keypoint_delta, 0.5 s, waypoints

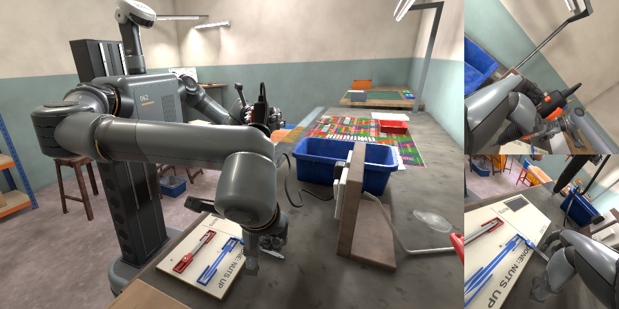R 40 353 350, -1 100 -6, 44 6 89, 36, tips 17 11 113, 27 82 114, 6 44 75, -13 40 67. L 67 148 595, -30 2 -95, -95 1 30, 40, tips 16 -18 124, 26 -75 124, 6 -75 125, -13 -39 59. Base. Camera 370, -2 37 93, 100 5 0

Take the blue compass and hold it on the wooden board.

R499500501503501504499500496t500500500i500500500m500499499r500500500 L500499500514500496485500505t503481497i498511498m500508498r500499500 B500500500
